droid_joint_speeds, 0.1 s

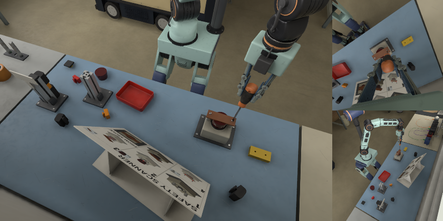R joints -38 18 5 87 -2 75 59, 394 332 1095, 1 1 -100, 27 96 1, 31. Torso joints 323. Base. Camera 828 237 1573, -49 -20 -84, -37 93 0

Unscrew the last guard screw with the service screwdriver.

[0.27, -0.13, 0.31, 0.18, -0.08, -0.11, -2.00, 1.00, 0.000, 0.000, 0.000, 0.00]
